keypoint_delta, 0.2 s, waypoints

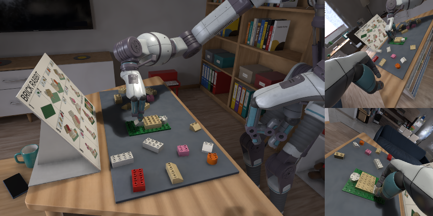R -86 415 725, 1 100 3, 17 3 -99, 0, tips 22 45 154, 25 68 154, 8 54 93. L 236 292 407, 0 100 0, 97 0 -23, 3, tips 21 -41 153, 24 -75 155, 8 -54 93. Camera 471, 0 47 88, 100 -1 0

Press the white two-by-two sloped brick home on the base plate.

R498513526507501461508493453t500500500i499505502m501500500 L499501500504499499495499501t500500500i500499500m500500500
